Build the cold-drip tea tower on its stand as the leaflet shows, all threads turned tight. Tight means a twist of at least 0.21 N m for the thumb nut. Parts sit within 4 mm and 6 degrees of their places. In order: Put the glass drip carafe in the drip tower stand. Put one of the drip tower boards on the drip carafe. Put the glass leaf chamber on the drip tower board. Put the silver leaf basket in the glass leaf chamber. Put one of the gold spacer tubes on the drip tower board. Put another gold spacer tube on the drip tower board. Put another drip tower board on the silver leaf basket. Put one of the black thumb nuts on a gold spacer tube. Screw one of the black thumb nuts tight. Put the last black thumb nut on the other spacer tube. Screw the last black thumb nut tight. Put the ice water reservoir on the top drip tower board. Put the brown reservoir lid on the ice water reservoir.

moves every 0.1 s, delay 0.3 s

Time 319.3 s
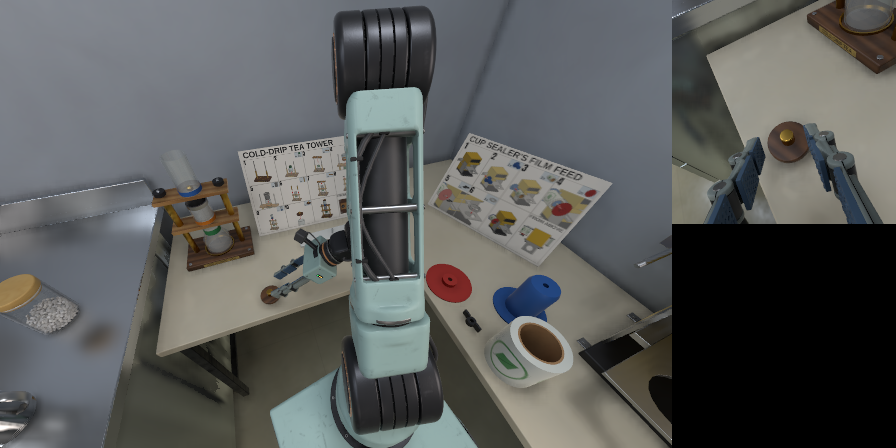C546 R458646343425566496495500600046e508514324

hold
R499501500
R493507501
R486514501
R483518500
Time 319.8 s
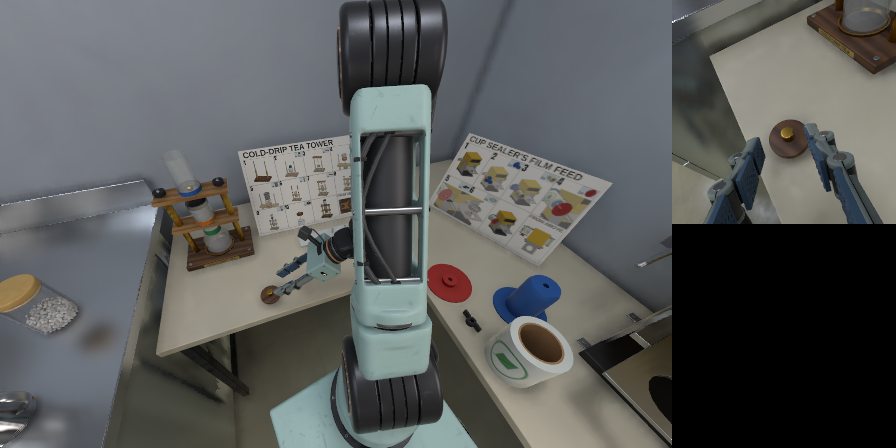C546 R460644343425566496495500600046e509513322

R483518500
R484516500
R487513499
R493508499
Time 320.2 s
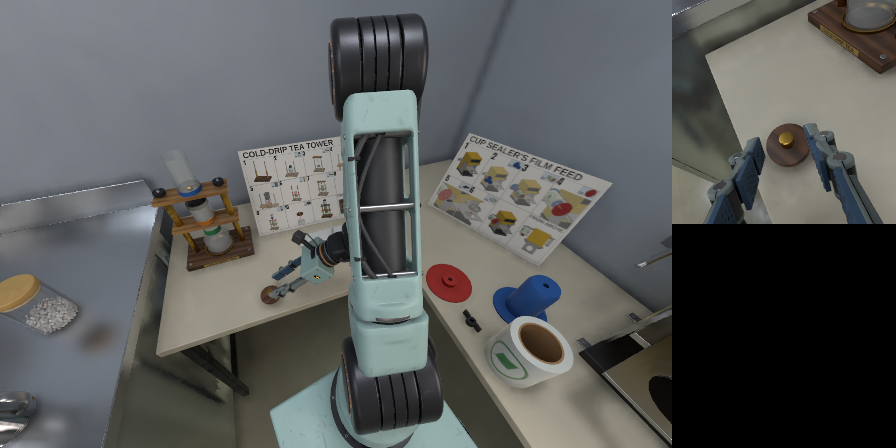C546 R455650343425566496495500600046e506517328

R498503500
hold
hold
R500500500500500500462
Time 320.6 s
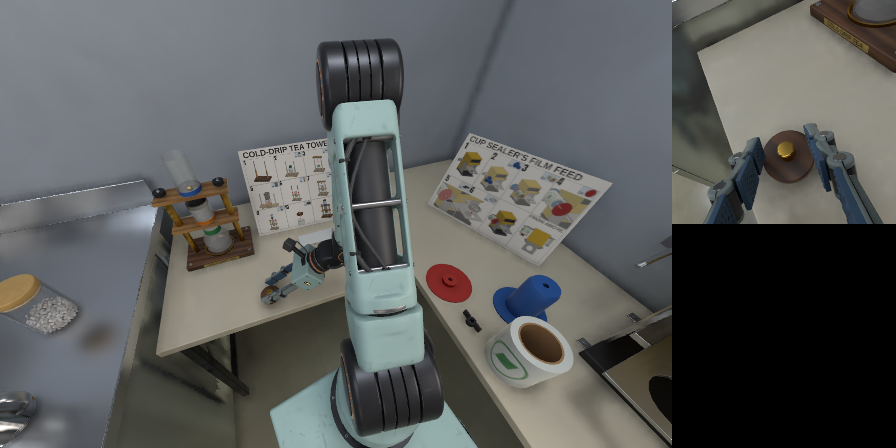C546 R449655343425566496495500600046e503522333

hold
hold
hold
hold
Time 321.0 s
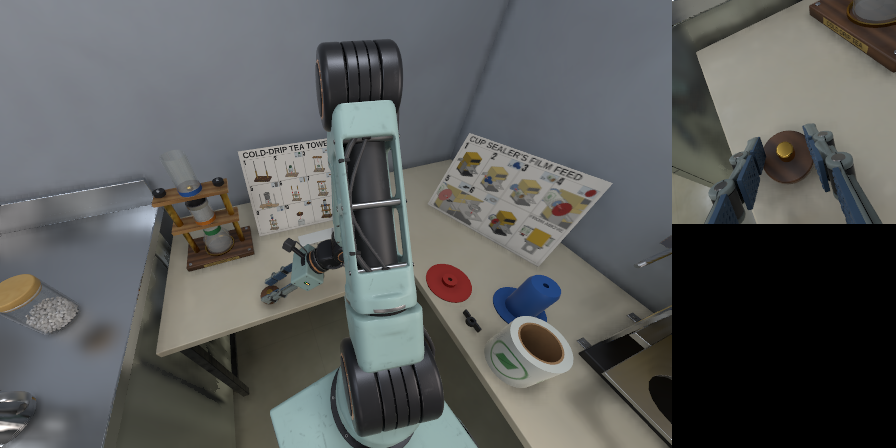C546 R449655343425566496495500600040e503522333

hold
R500495503
R499486508500501499500
R495474512500503499500
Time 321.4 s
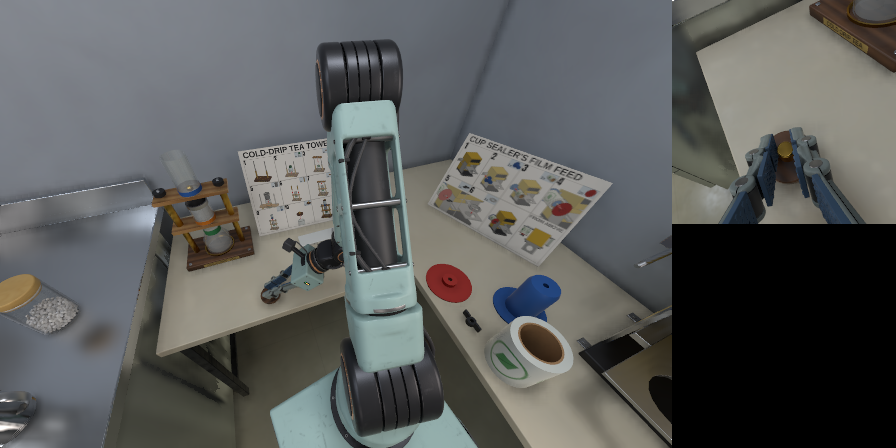C546 R449655343425566496495500600016e503522333

R490463515500505500500
R486456516500507501500
R484454515500507501500
R482454514500507500500
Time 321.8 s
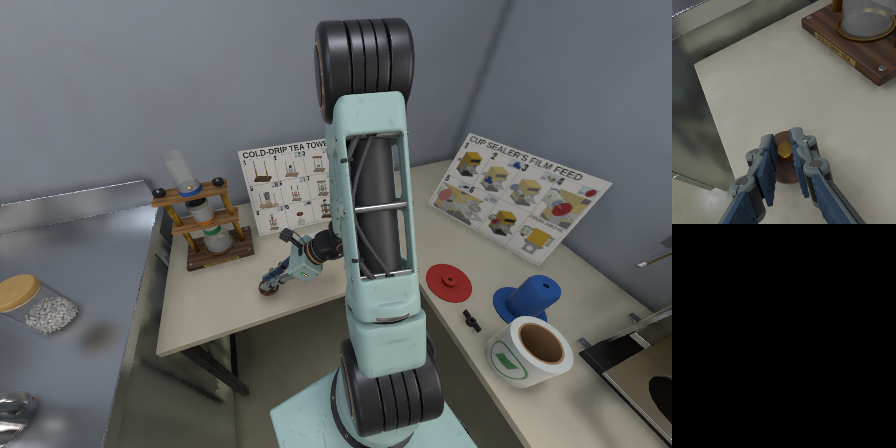C546 R448647347426567498498500600016e503517327

R481453515500508500500
R481454515500508501500
R482453515500508501500
R482454514501508500500
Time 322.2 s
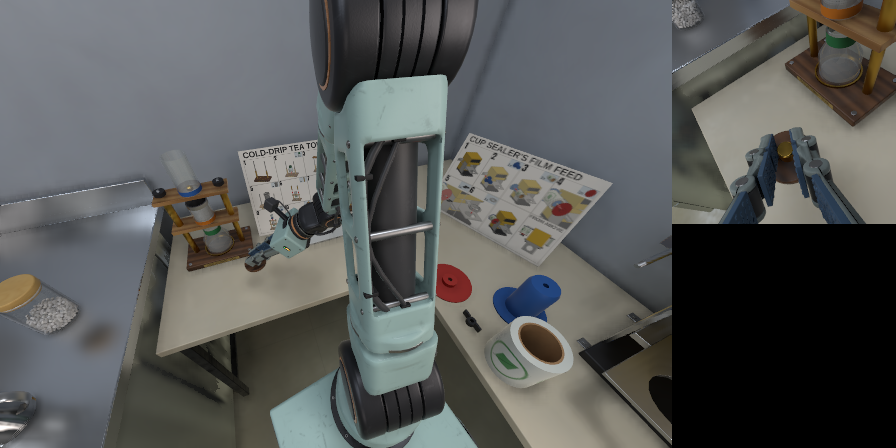C546 R440627353426567506509500600016e505506307

R482453514501508500500
R482453515500508501500
R482454516500509501500
R481453515500509500500
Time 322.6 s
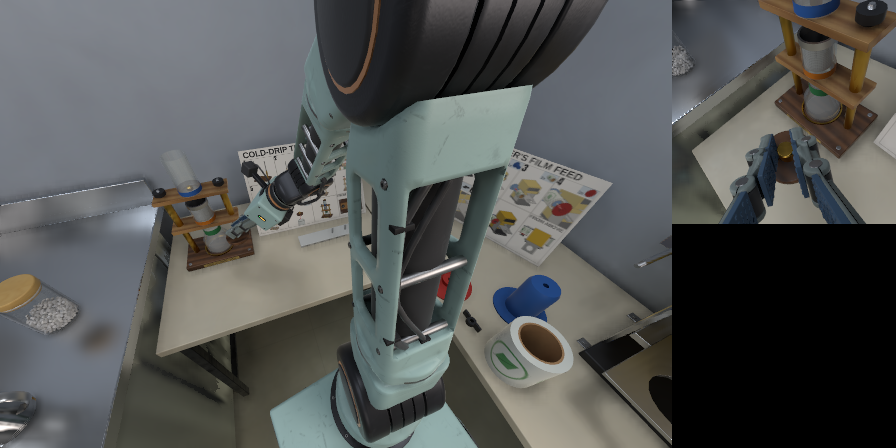C546 R432606359427567516521500598016e508501290

R482454514500508500500
R482454515500508501500
R481453516500508501500
R478457517500508501500
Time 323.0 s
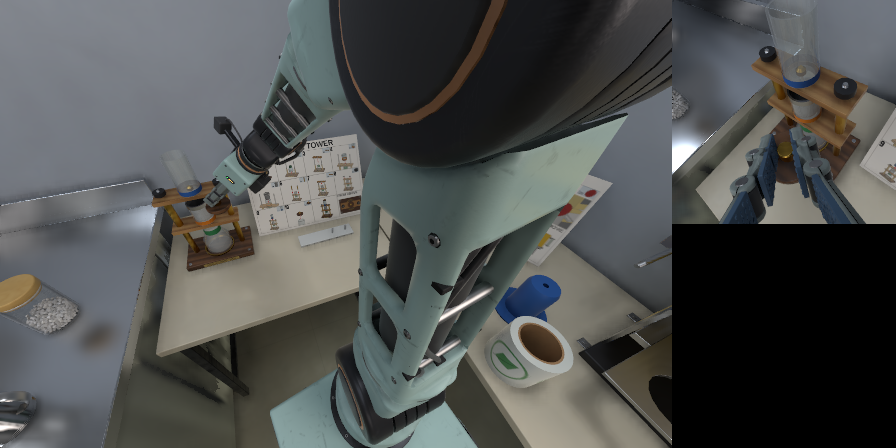C546 R424585366430567525533500594016e510499280

R472462521500509501500
R466472525501509501500
R462483526501509501500
R465493524501507501500
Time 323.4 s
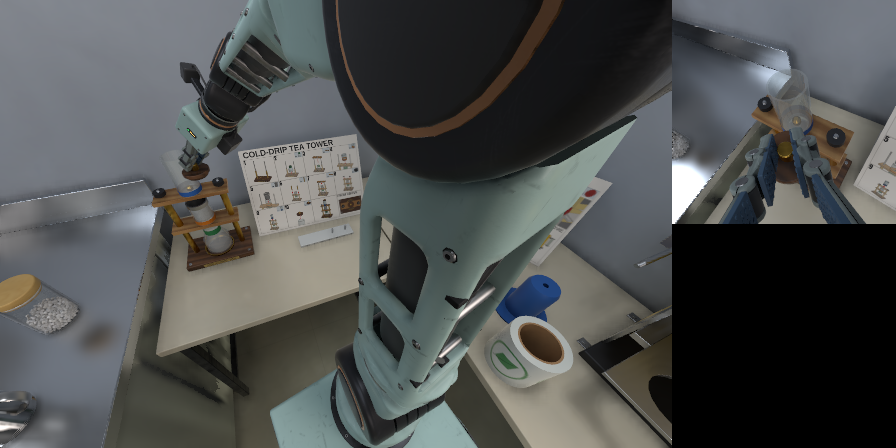C546 R415566373433567532544500590016e510499278

R473499519500505501500
R484501511500503501500
R494501504
hold
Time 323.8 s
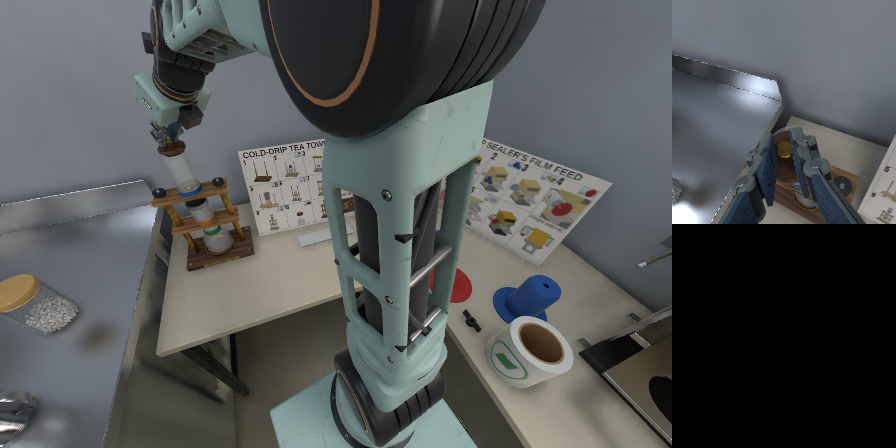C546 R400559383437567540554500584016e503501289

hold
hold
R500501500
R500503500
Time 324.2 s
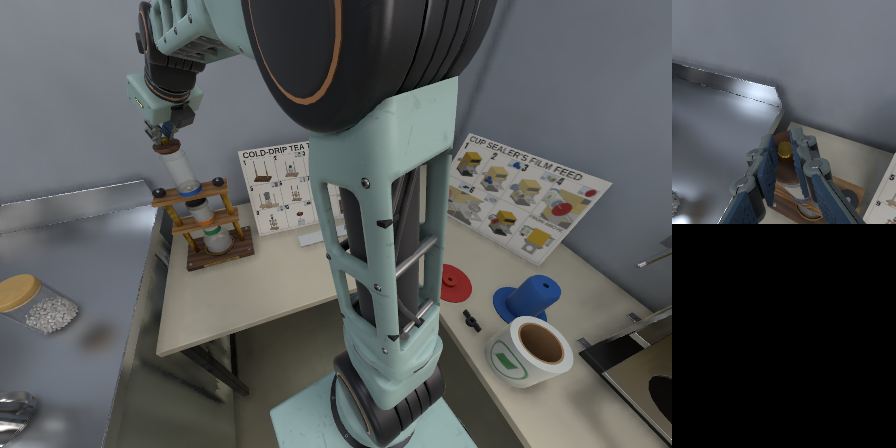C546 R397560385438566541555500583016e500502292

R500505501
R500506501
R500506500
R500505500
R500505500
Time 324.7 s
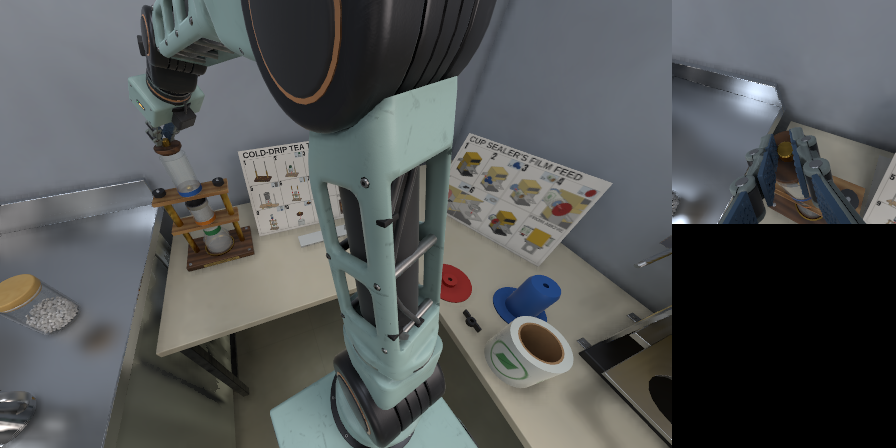C546 R397561385438566541555500583016e500502292

R500506500
R500506500
R500505500
R500504500
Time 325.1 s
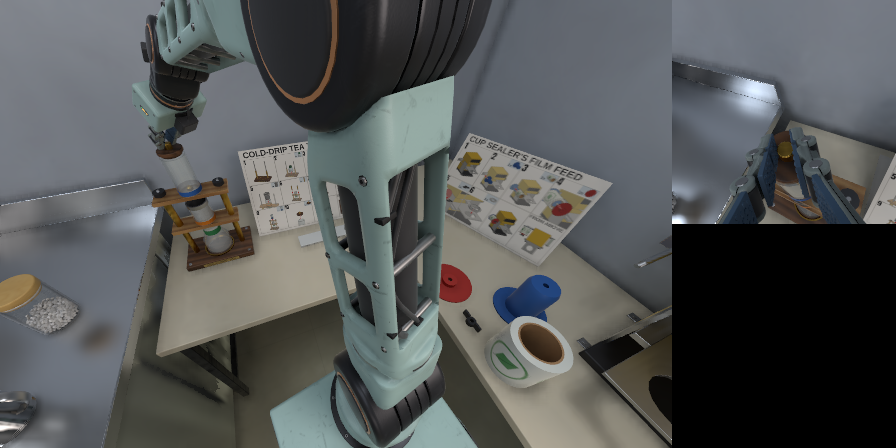C546 R397563385438566541555500583016e500502293

hold
R500501500500500499500
hold
hold
